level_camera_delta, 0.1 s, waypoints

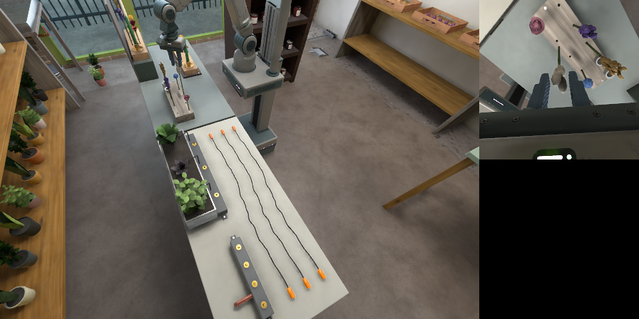R -296 580 959, -1 100 0, -98 -1 19, 27. Base. Camera 873, 3 83 55, 100 -4 0

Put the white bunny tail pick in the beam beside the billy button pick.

R502500579500500500499 B500500500
